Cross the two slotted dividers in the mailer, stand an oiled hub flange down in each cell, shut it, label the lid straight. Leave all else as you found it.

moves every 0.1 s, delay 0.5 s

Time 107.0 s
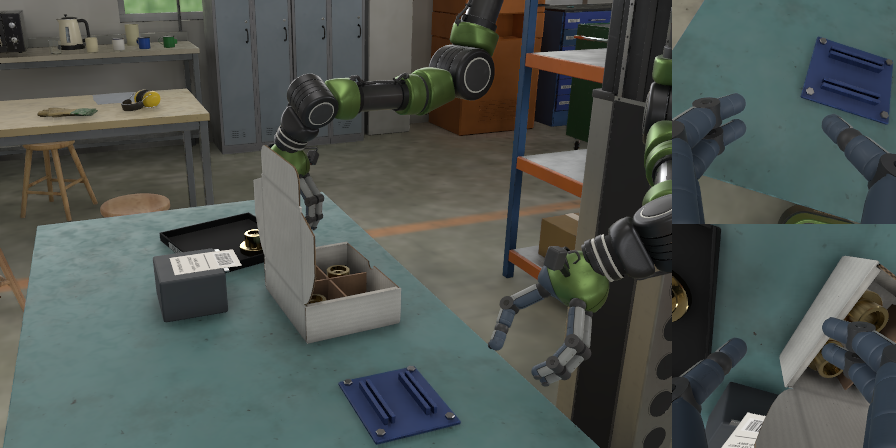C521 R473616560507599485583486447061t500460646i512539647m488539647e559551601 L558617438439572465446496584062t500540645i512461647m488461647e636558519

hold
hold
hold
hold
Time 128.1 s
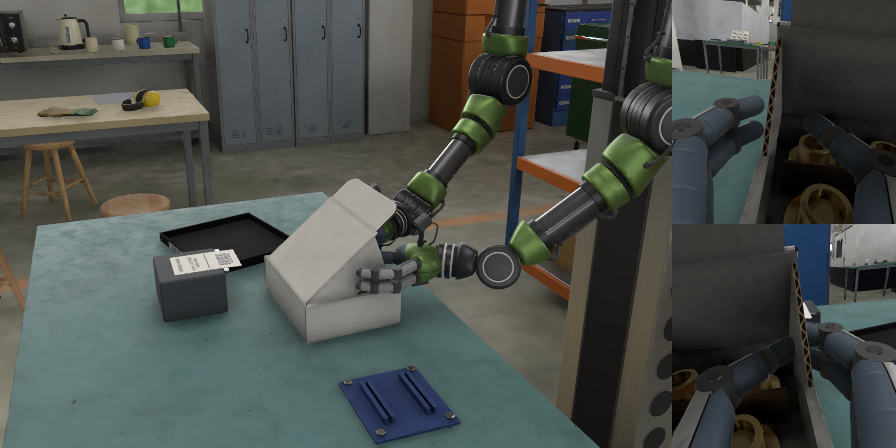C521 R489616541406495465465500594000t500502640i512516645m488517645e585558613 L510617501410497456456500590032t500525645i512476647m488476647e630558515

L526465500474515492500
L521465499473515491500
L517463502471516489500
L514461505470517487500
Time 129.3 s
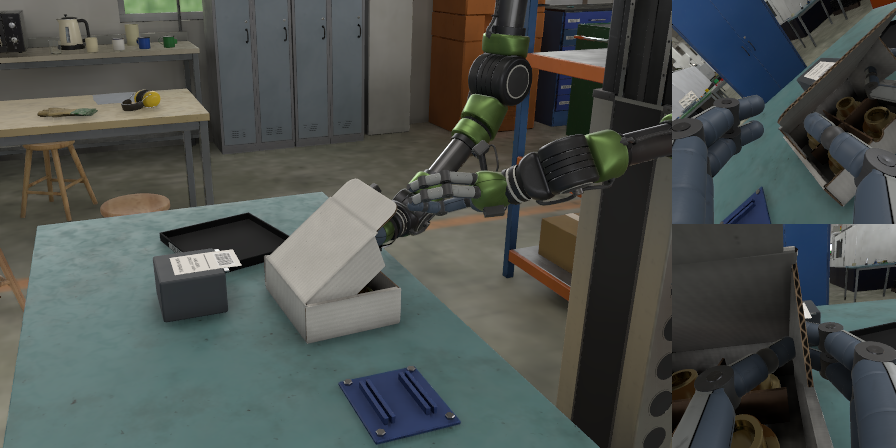C521 R489616541406495465465500594000t500502641i512516645m488517645e585558612 L530586513401517501513572568032t500525645i512476647m488476647e665553524

L476508505484500490500
Rt500515489i500478490m500487494 L489506502
hold
hold
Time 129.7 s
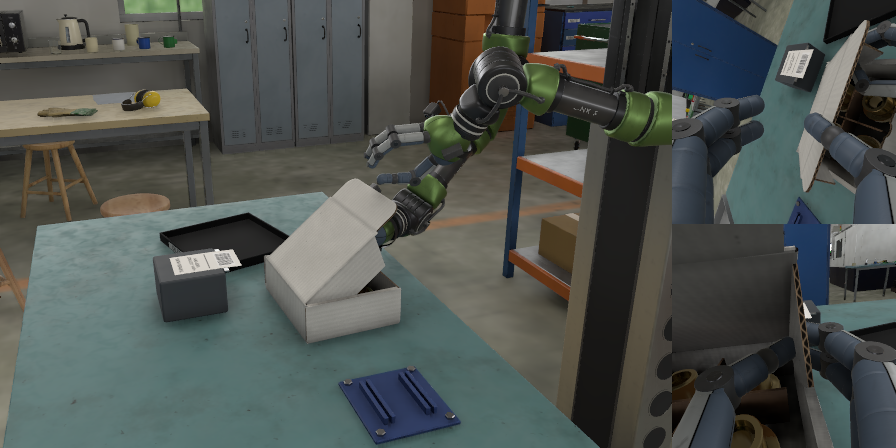C521 R489616541406495466465500594000t500502640i512516645m488517645e585558613 L513580523412547499544583534032t500525645i512476647m488476647e639558515

hold
hold
hold
L501500499
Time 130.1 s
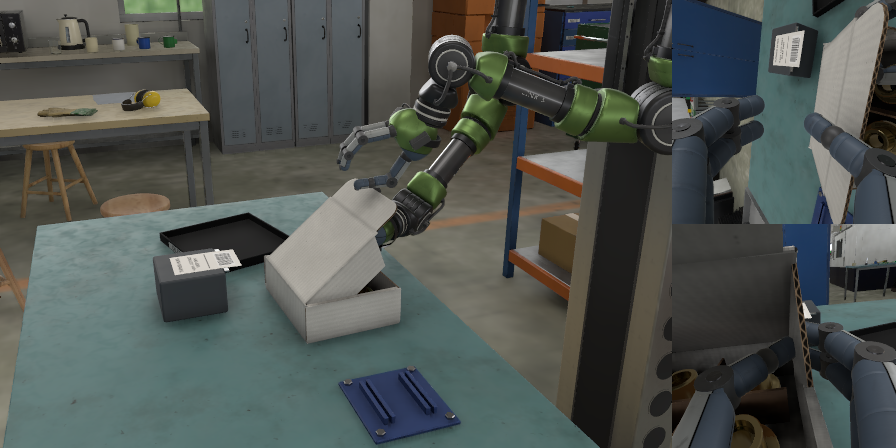C521 R489616541406495466465500594000t500502640i512515645m488517645e585558613 L507582524416554492551583522032t500525645i512476647m488476647e628558516

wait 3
L507506502
L513512504500501499500
L516518505501501497500
L515520505502500495500
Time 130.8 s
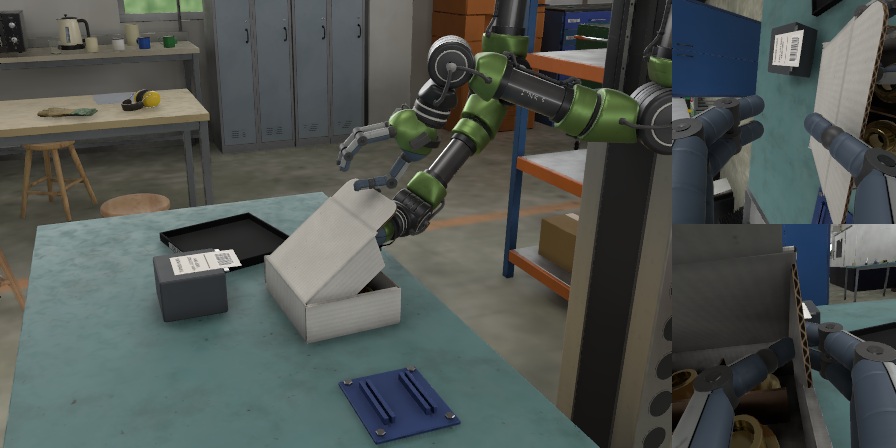C521 R489616541406495466465500594000t500502640i512515645m488517645e585558613 L507582524416554492551583522032t500525645i512476647m488476647e628558516

L512523504503500493500
Ri500479492m500488495 L508525503503500492500t500502501
L503526500504500491500
L497526498504500490500t500505501
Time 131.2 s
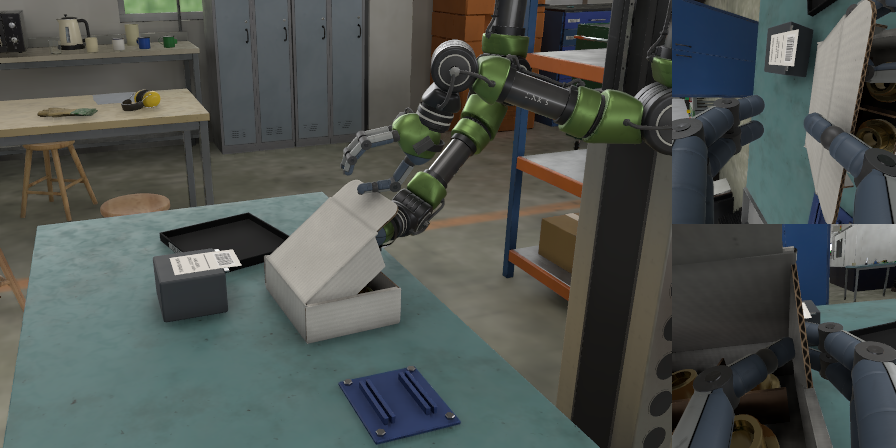C521 R489616541406496466465500594000t500502640i512515645m488517645e585558613 L510585525417555493552582522031t500524645i512476647m488476647e631558515

L490525495505500488500
L486524493505500488500t500508502
Rt500517489i500478491m500487494 L487518493504500491500t500510503
L492510496t500511503
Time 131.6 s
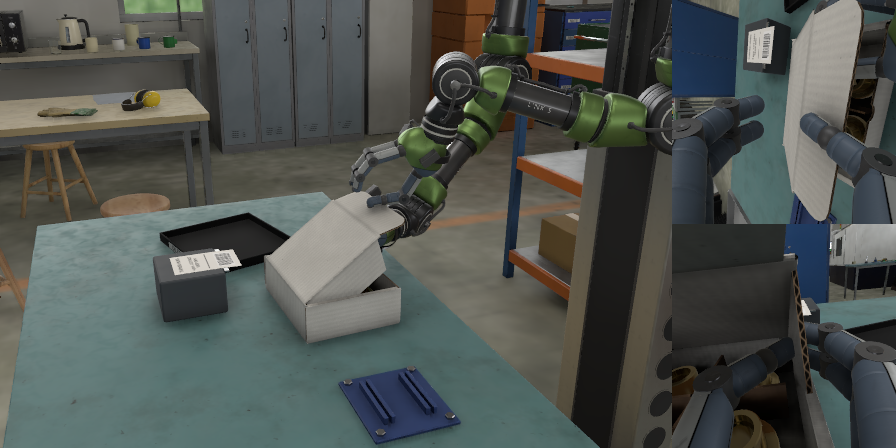C521 R490617541406496466466501594000t500502640i512515645m488516645e585558613 L513594526422562495559577525028t500522645i512476647m488476647e631558515

hold
Lt500505501
Lt500502501
hold
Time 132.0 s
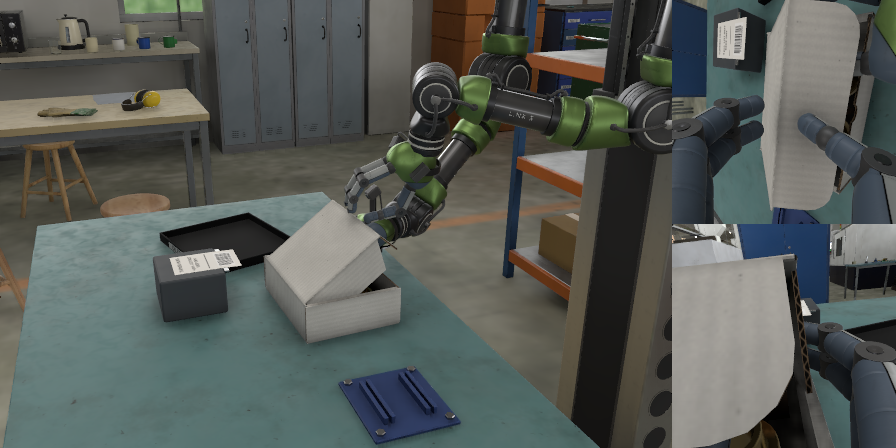C521 R489617541406496466466501594000t500502640i512515645m488516645e585558612 L510601525431572499569566529029t500522645i512476647m488476647e622558516

L500500499t500499500
Rt500509495i500489497m500493498 Lt500498500
R501500500t500501500i500499500m500499500 Lt500497500
R501500501t500499500i500501500m500501500 Lt500497500
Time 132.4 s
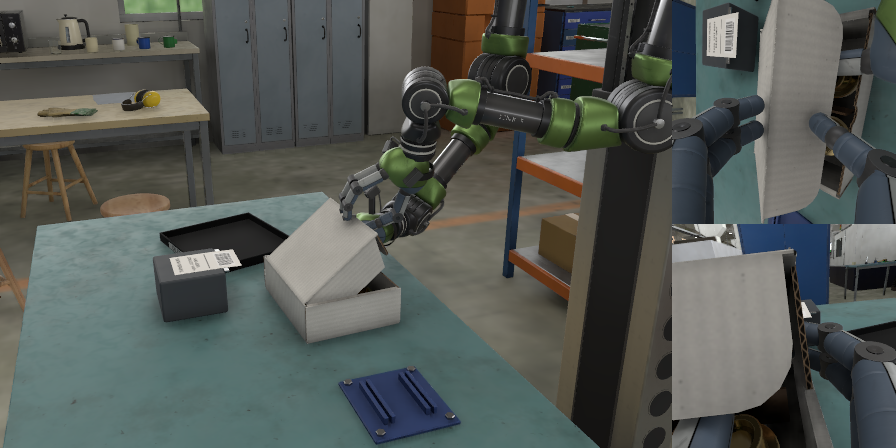C521 R489616541406496466465501594000t500502640i512515645m488516645e585558612 L509602524432573499570565530036t500530647i512476647m488476647e621557516

Rt500497500i500502500m500502500 Lt500496499
R501501502t500497500i500503500m500503500 Lt500496499
R503502503t500486501i500508500m500509500 Lt500496499
R510502506t500480503m500508501 Lt500496499
R521502509t500483503i500504501m500505501 Lt500496499
R532501513t500490503i500500501m500500501 Lt500496499
R538501516t500495502m500497501 Lt500496499
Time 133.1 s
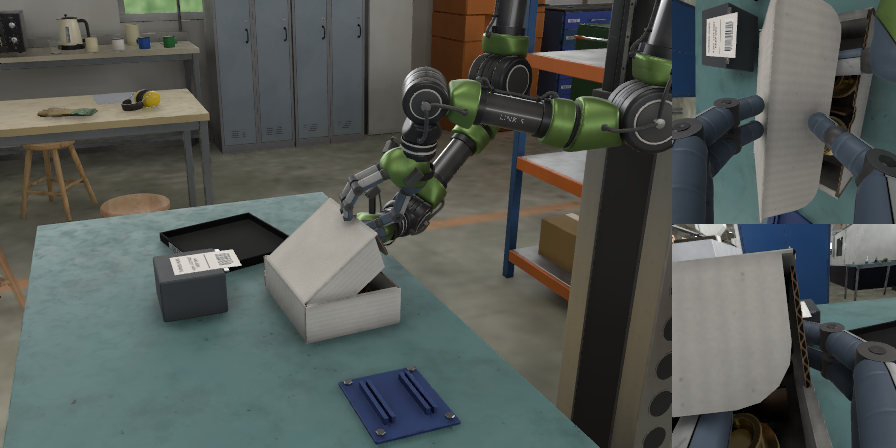C521 R489616541406496465465501594002t500499641i512517646m488518645e585558613 L509602524432573500570565530034t500528646i512476647m488476647e621557516

R536501522t500497501 Lt500496499
R527500529m500498500 Lt500496500
R513499538 Lt500496500
R499497545
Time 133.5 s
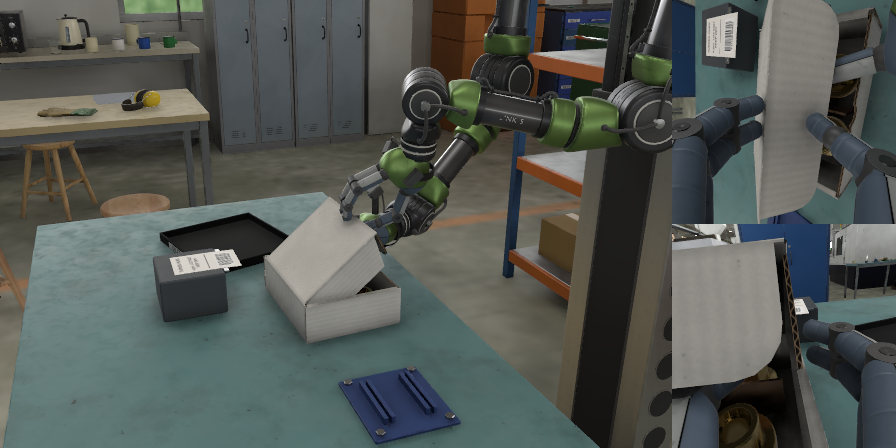C521 R493617543406497465465500594028t500480644i512524646m488526646e590558616 L509602524432573500570565530033t500527646i512476647m488476647e621557516

R491497545
R488497539 Lm500502499
R492498528
hold
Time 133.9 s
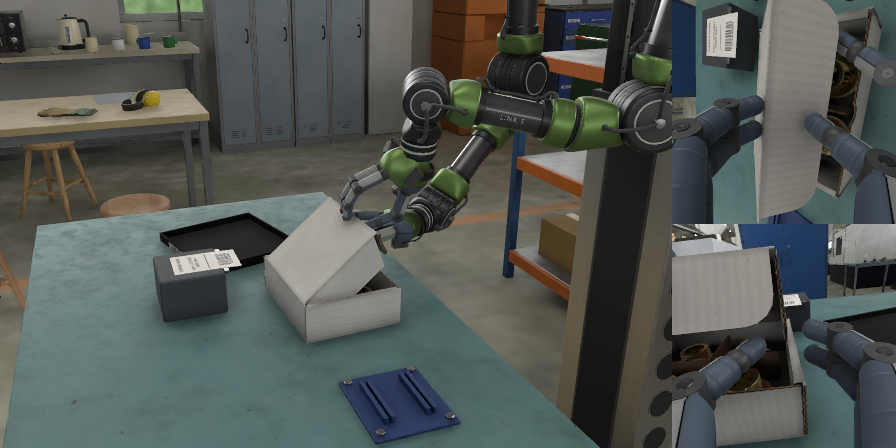C521 R504618551406497465465500594030t500476646i512523647m488523647e600558623 L509602524432573499570565530032t500525645i512476647m488475647e621557516

R499499506
Lt500497499
Lm500503500
Li500501500
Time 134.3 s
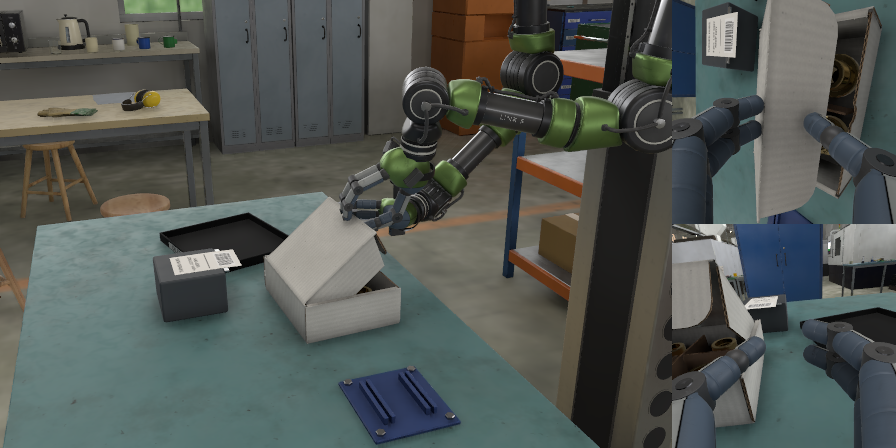C521 R501617566406496465465500594030t500476646i512523647m488523647e604557621 L509602524432573499570565530032t500525646i512476647m488475647e621557516

hold
hold
R495497497508496502500 L500503500498500505500
R488495495517492504500 L500507500496500510500
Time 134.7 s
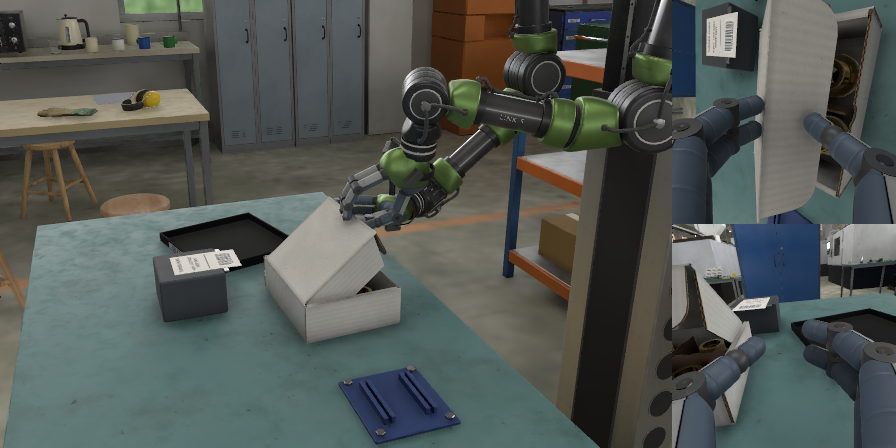C521 R500617569406496465465500594030t500476646i512523647m488523647e605557621 L509602524432573499570565530031t500524645i512476647m488475647e621557516

R480493493527487506500 L503515501494500515500
R475491492533484507500 L505521502493500517500
R469489491538482508500 L510527503493500517500t500499500
R464487490540482508500 L512528504494500515500
R455484487540481507500 L511525504t500501500
R449481483540481506500 L509520503499500503500
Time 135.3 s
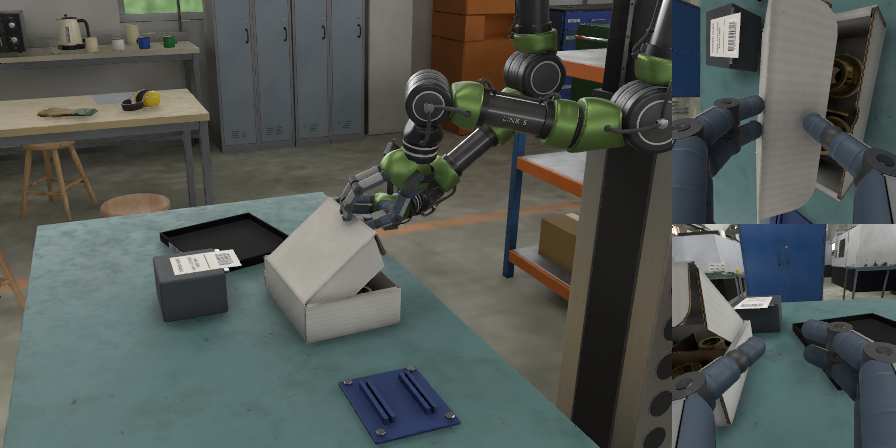C521 R498616567409498460460489591030t500476646i512523647m488523647e604557620 L509603524427569497565570528031t500524645i512476647m488476647e625558516

R446484475540481506500 L507514502502500495500m500503499
R448489468540482507500 L506512502505500488500t500500501
R454496463539483508500 L506514502506500486500
R461499461536484509500 L507518503505500487500
